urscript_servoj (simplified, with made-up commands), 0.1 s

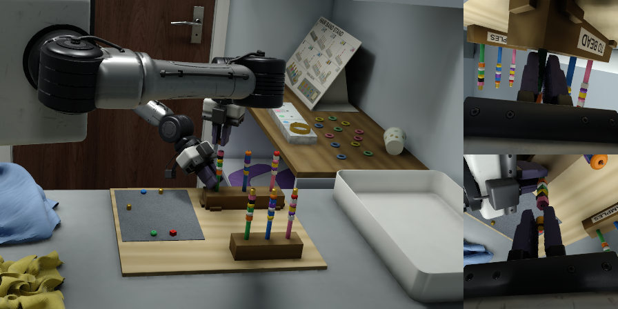R joints 86 -3 -104 78 89 -76 -147, 487 126 201, 0 0 -100, 76 -65 0, 11. L joints 42 49 -78 102 66 -19 -15, 487 138 77, 40 -71 -58, 87 49 0, 10. Torso joints 409. Base. Camera -179 -1295 831, 41 82 -39, 91 -40 11
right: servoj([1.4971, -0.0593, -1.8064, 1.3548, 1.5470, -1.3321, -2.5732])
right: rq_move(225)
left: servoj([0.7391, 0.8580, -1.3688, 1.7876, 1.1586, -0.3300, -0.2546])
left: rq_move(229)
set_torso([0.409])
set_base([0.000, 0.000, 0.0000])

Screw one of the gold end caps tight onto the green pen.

right: servoj([1.4938, -0.0661, -1.8053, 1.3313, 1.5447, -1.3319, -2.6098])
right: rq_move(235)
left: rq_move(242)
set_base([0.000, 0.000, 0.0001])
